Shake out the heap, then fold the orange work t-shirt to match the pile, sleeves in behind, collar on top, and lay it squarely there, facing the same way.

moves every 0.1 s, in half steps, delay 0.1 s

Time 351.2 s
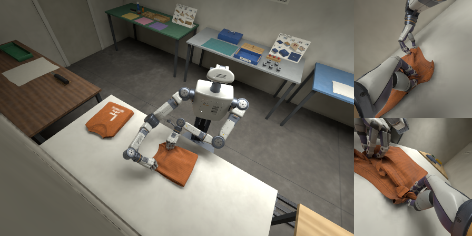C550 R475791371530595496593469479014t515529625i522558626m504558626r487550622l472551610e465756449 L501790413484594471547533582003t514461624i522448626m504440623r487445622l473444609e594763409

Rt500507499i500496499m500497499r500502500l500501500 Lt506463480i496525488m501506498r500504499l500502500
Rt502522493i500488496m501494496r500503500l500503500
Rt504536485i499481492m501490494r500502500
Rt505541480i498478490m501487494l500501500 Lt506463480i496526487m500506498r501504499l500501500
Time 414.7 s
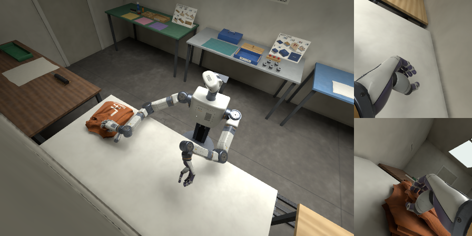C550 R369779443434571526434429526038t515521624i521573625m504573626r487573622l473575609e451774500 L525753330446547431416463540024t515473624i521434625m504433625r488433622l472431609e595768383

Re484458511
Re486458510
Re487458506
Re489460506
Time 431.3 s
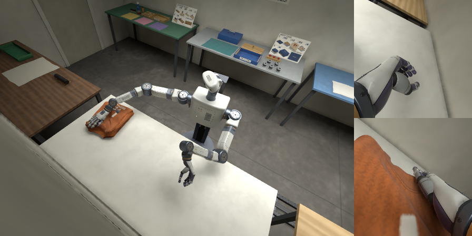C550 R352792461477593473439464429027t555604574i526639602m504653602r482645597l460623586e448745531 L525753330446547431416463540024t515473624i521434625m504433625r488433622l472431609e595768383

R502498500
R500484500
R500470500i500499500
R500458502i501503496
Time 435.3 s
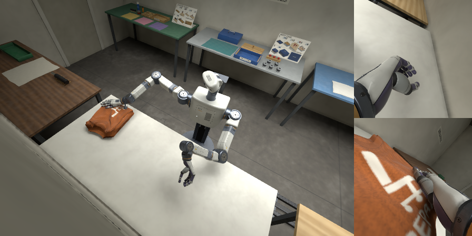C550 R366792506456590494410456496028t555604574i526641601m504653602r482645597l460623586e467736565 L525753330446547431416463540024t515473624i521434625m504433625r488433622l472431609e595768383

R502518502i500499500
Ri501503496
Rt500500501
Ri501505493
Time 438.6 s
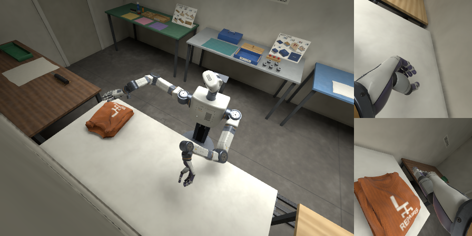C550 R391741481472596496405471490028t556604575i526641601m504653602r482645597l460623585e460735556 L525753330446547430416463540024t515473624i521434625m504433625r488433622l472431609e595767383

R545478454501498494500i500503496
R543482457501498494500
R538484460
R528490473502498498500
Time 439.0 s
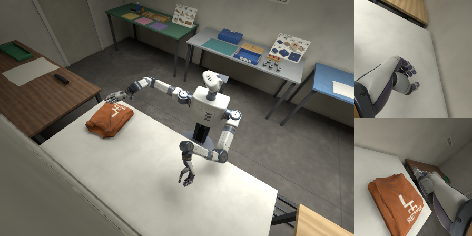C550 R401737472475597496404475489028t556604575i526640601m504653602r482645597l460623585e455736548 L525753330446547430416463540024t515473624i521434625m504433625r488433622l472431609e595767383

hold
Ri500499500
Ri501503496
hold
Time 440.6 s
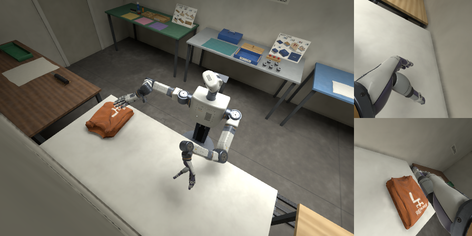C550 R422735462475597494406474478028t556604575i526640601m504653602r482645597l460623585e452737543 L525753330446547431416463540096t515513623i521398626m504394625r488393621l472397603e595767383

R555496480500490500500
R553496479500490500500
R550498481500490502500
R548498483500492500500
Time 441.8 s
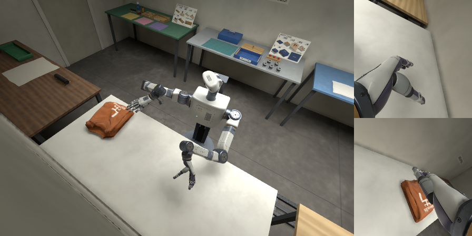C550 R447733454474596490411472464028t556604575i526640601m504653602r482645597l460623585e448736531 L525753330446547431416463540096t515513623i521398626m504394625r488393621l472397603e595767383

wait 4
L502500498
hold
hold
hold
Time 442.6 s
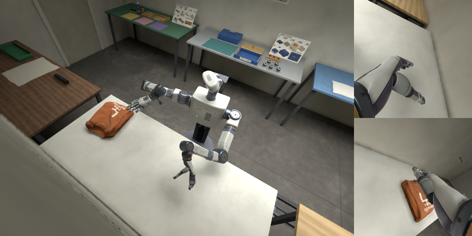C550 R447733454475596490411473464028t556604575i526640601m504653602r482645597l460623585e448736531 L525753330446547430416463540096t515513623i521398626m504394625r488393621l472397603e595767383

Ri501503497
Rt514488507i499497504m500496504r500499501
Rt523462524i497484514m500485512r501493508l501498502
Rt508432541i496473521m500471519r503480517l504496505
Rt470414543i496473517m500467517r504474518l507490511
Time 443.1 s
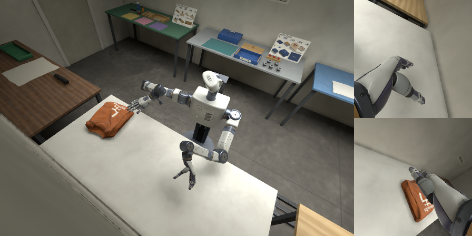C550 R447733454475596490411473464036t570590583i525635606m504647608r483643600l460622586e448736531 L525753330446547431416463540096t515513623i521398626m504394625r488393621l472397603e595767383

Rt441421525i498481510m500471510r504473514l510484514
Rt454451507i499491504m500482504r502481508
Rt477476497
Rt489492497
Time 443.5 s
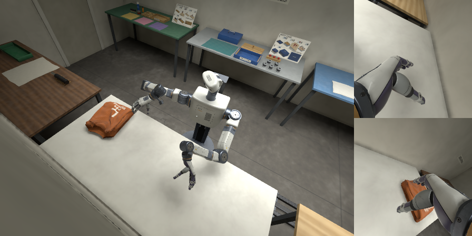C550 R447733454475596490411473464096t526496625i521606624m504609625r487610620l471607600e448736531 L525753330446547431416463540096t515513623i521398626m504394625r488393621l472397603e595767383

Rt493497499r500499500
Rl501500501
hold
hold
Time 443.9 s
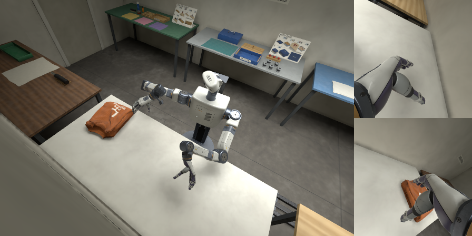C550 R447733454475596490411473464096t515487623i521606624m504607625r487607622l472605602e448736531 L525753330446547431416463540096t515513623i521398626m504394625r488393621l472397603e595767383

hold
hold
hold
Rl499502499
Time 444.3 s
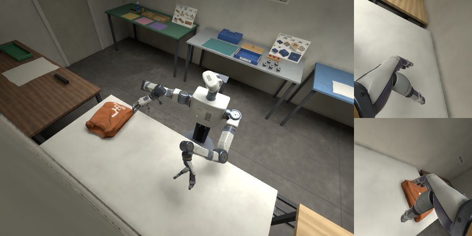C550 R447733454475596490411473464096t515487623i521606624m504607625r487607621l472602603e448736531 L525753330446547431416463540096t515513623i521398626m504394625r488393621l472397603e595767383

hold
hold
hold
hold
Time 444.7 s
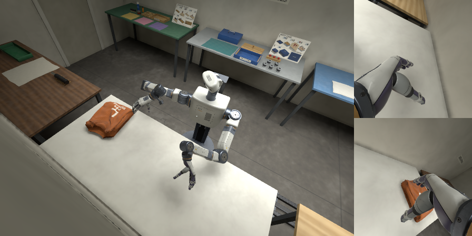C550 R447733454475596490411473464096t515487623i521606624m504607625r487607621l472604602e448736531 L525753330446547431416463540096t515513623i521398626m504394625r488393621l472397603e595767383

done
